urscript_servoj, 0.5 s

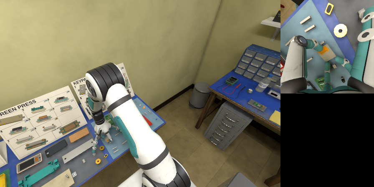R joints -4 46 105 0 45 0, 505 37 7, -27 -2 -96, 96 7 -28, 46, tips 0 -32 134, 112 -36 129, 18 25 133, -17 24 133, -110 -35 132. Torso joints 740. Base. Camera 9 138 849, 58 -43 -69, -60 -80 0
servoj([-0.0774, 0.8027, 1.8242, 0.0069, 0.7917, -0.0053])
rq_move(181)
set_thumb([0.000, -0.032, 0.134])
set_index([0.112, -0.036, 0.129])
set_middle([0.018, 0.025, 0.133])
set_ring([-0.017, 0.024, 0.133])
set_little([-0.110, -0.035, 0.132])
set_torso([0.740])
set_base([0.000, 0.000, 0.0000])

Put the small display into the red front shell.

servoj([-0.0771, 0.7673, 1.8363, 0.0074, 0.8283, -0.0049])
rq_move(188)
set_thumb([0.000, -0.030, 0.133])
set_index([0.105, -0.034, 0.136])
set_middle([0.016, 0.023, 0.132])
set_ring([-0.017, 0.023, 0.132])
set_little([-0.109, -0.035, 0.133])
